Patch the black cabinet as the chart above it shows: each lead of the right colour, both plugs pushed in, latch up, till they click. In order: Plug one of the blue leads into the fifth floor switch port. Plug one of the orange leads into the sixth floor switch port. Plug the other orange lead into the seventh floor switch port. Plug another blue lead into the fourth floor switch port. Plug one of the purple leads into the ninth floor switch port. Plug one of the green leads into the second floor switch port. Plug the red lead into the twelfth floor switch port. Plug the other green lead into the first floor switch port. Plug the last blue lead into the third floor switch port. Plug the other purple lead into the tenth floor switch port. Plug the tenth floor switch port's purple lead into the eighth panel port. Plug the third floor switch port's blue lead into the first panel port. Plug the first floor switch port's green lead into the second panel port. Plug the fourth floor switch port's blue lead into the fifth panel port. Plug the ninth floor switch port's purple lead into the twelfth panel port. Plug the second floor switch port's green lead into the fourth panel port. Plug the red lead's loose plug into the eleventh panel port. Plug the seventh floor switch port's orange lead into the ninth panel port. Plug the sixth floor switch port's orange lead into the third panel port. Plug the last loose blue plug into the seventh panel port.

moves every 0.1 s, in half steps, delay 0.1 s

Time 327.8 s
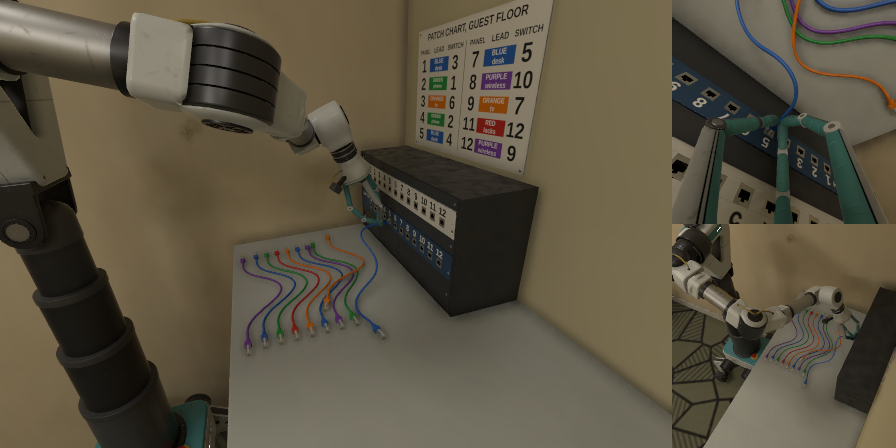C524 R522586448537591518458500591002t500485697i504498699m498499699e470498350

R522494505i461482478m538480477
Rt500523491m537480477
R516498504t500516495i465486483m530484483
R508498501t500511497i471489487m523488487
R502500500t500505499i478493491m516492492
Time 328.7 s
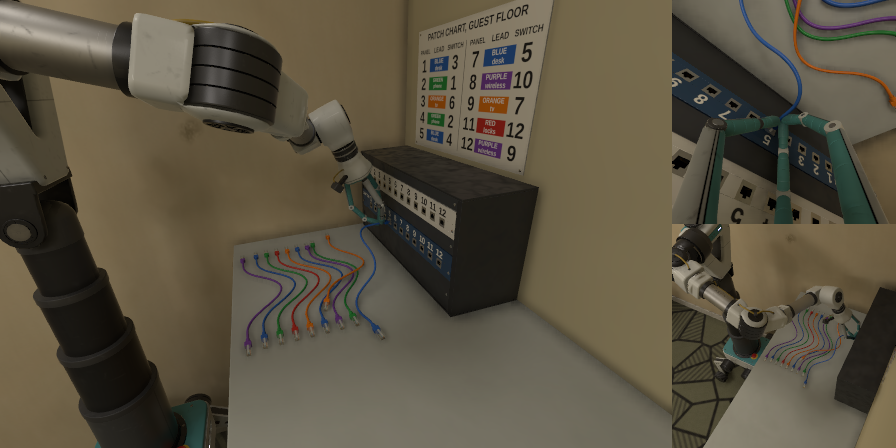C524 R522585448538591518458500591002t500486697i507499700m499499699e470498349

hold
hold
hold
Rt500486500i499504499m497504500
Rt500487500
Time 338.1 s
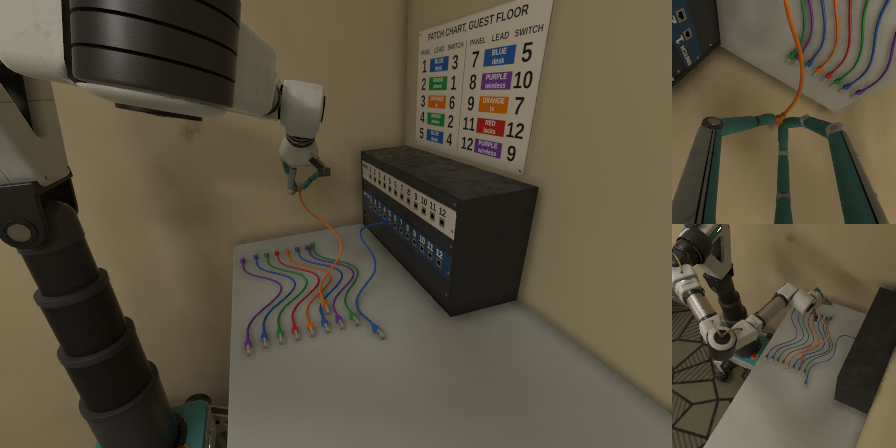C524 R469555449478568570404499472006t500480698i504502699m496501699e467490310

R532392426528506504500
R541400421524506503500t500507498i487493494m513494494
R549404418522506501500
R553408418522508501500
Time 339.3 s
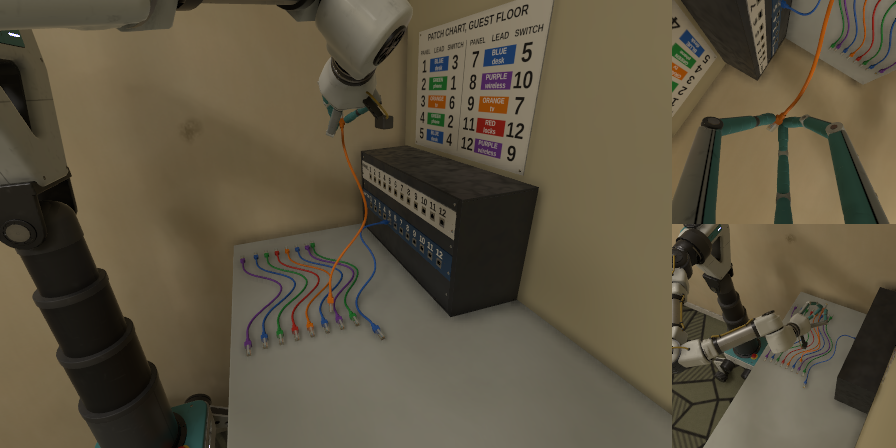C524 R503516411487541590401504484007t500479698i504502699m496501699e450485278

R581484436504506501500
R573490435
R561494433502504498500
R553500434
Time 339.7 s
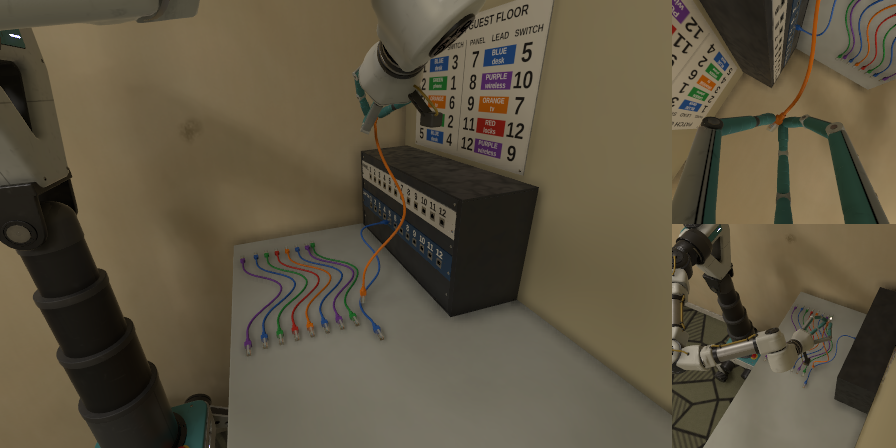C524 R517514399489539591401504487007t500479698i504502699m496501699e451486279

R543504435500504498500
R537506436500504500500
R533506436500504500500e496520499
R532506438e497524504
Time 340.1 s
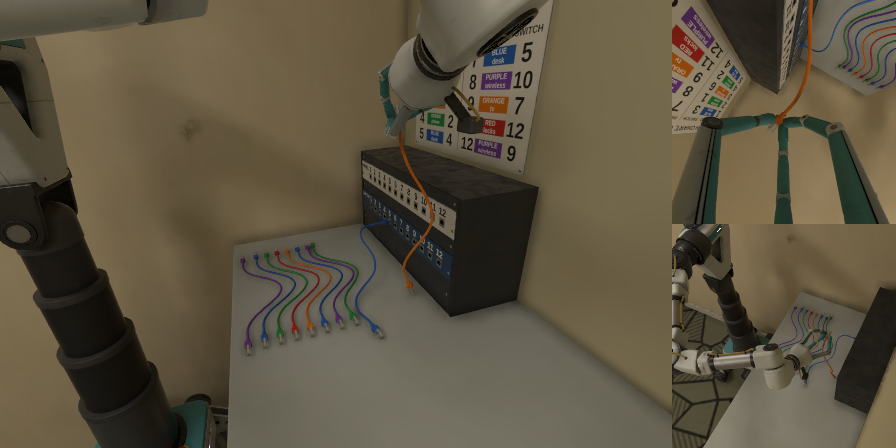C524 R524515390491539592401504488007t500479698i504502699m496501699e450487278

R530508441e496522503
R525506449500502500500
R514502468
R506500485
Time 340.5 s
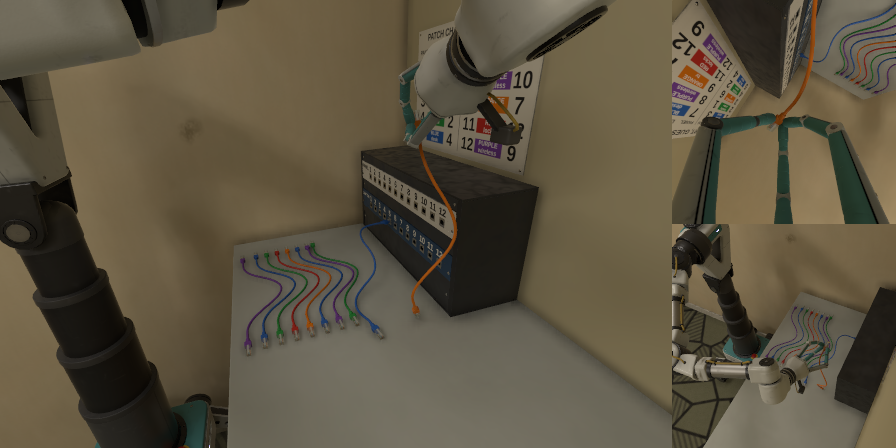C524 R529516379492539592401504490007t500479698i504502699m496501699e449490278

hold
hold
hold
hold
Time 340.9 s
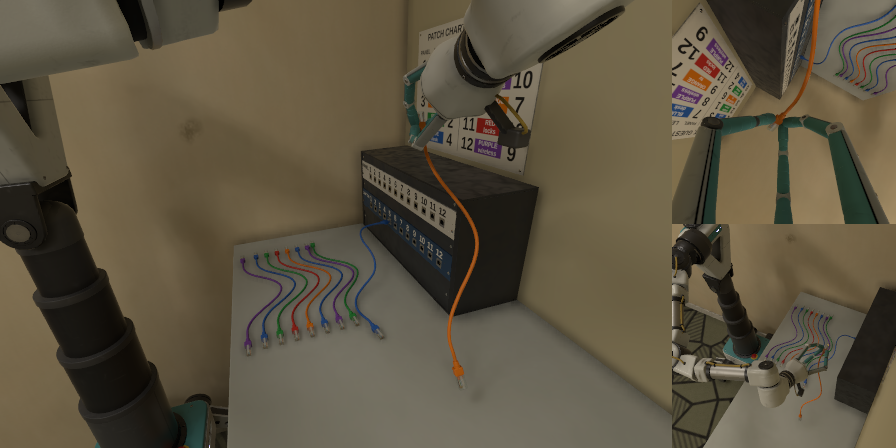C524 R530517378492539592401504490007t500479698i504502699m496501699e449490278

hold
R496496503
hold
hold
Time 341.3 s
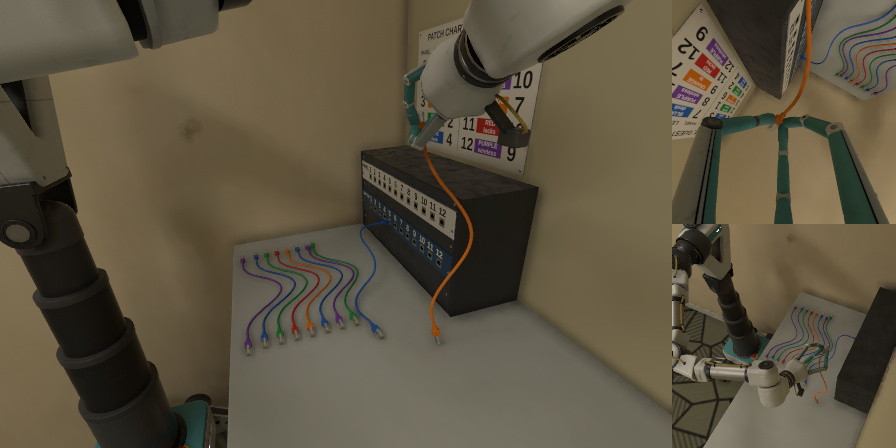C524 R530517378492539592401504490007t500479698i504502699m496501699e449490278

hold
hold
R491508521496502499500
R487520541492504501500
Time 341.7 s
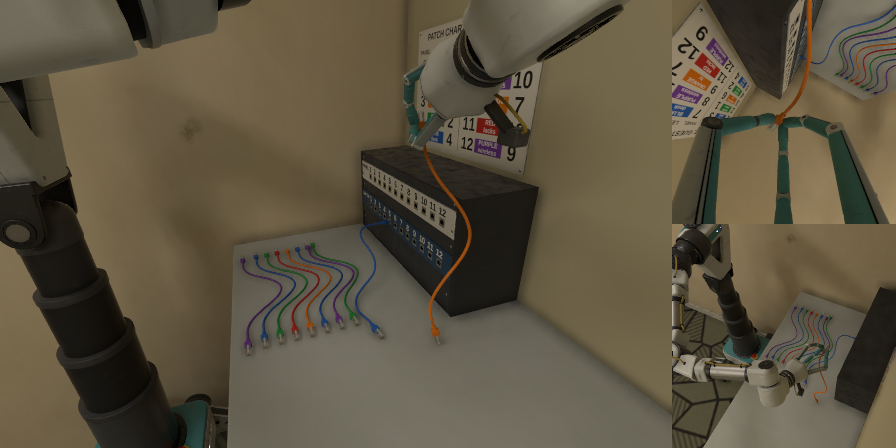C524 R530517379493539592401504490007t500479698i504502699m496501699e449490278

R480532560490504501500
R479536568488506500500
R477540570488506500500
R475542569486508500500e507504509
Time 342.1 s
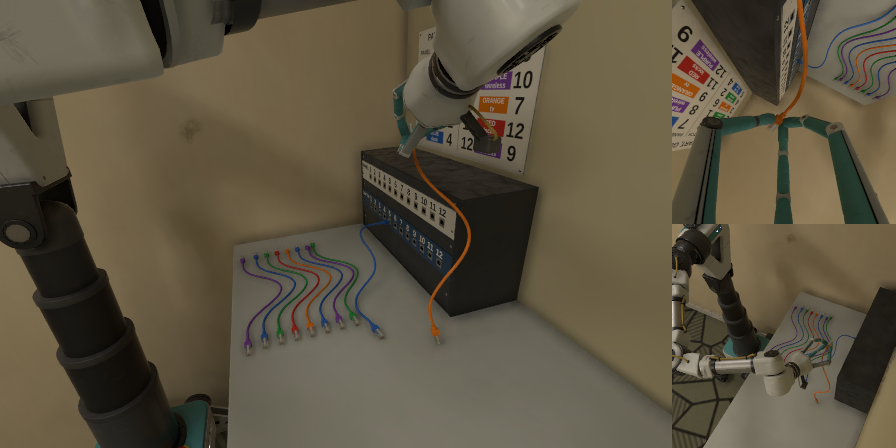C524 R527523388494544590400503492007t500479698i504502699m496501699e450491279

R475546571486510502500e509502511
R474550573484512502500e509500511
R474558577481516504500e512502516
R472564577477520503500e516502520
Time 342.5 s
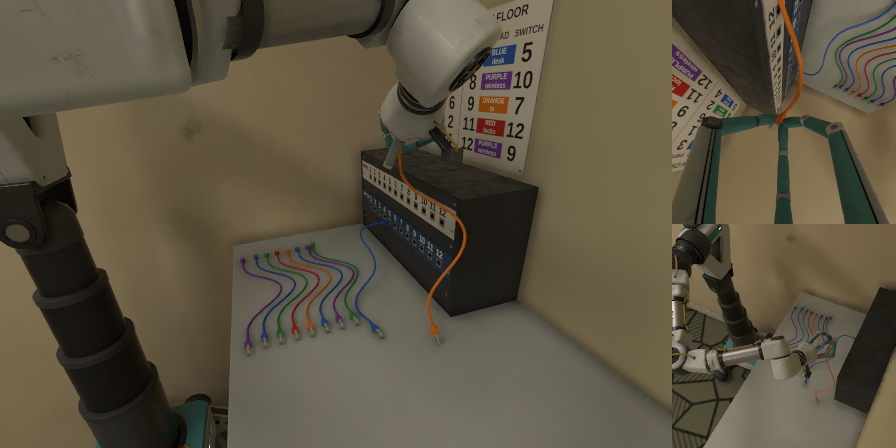C524 R523533401500553585400501499007t500479698i504501699m496501699e452492282

R471568579475524505500e519500525
R471568579475528505500
R471572579477532507500
R474572577479536507500
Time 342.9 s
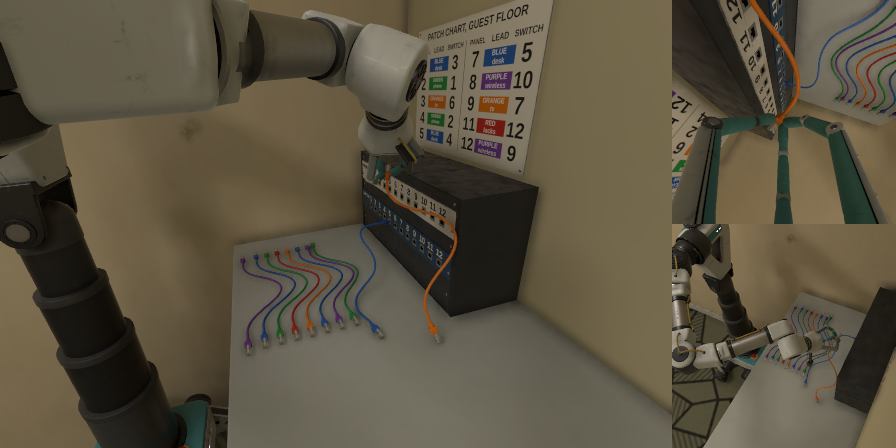C524 R520547413510565575401499514007t500479698i504501699m496501699e456492287

R476570574481540508500
R479568570483542508500
R483566564487544508500
R488566561489544507500
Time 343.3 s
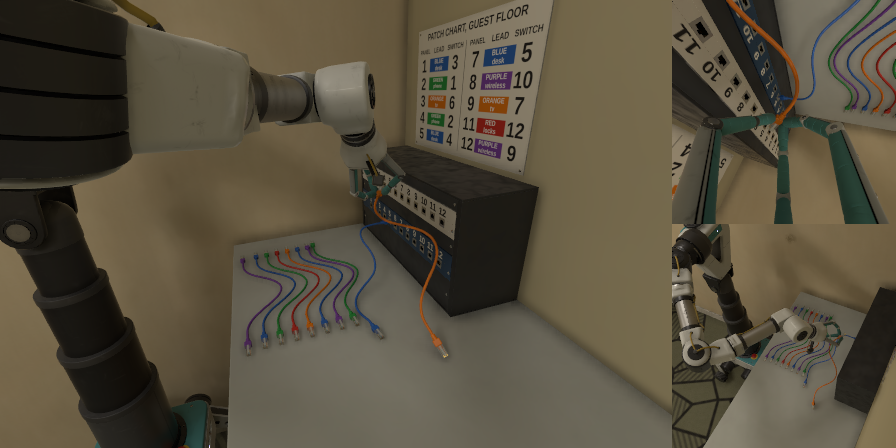C524 R517558423521573565406497534007t500479698i504501699m496501699e459496294

R491566555491546505500
R495564552494546503500
R502564549498546502500
R506566545500546500500
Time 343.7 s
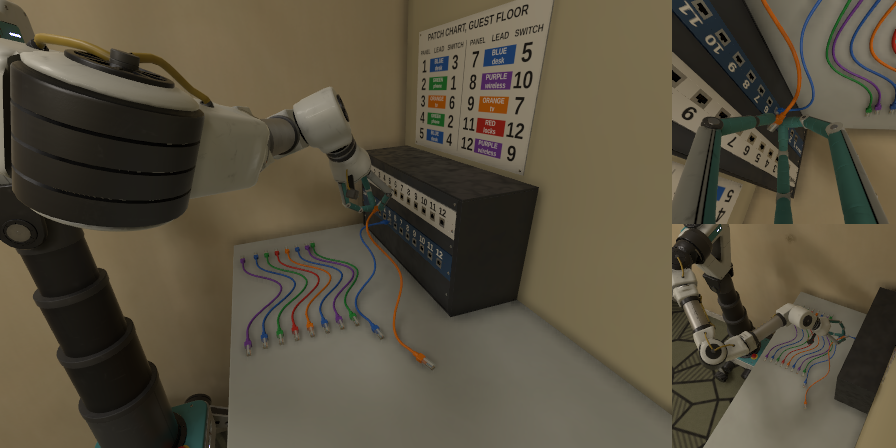C524 R517571433535577553420496560007t500479698i504501699m496501699e461510309

R509568539501542496500
R512566534503536492500
R512558528504528488500
R512548520504520488500
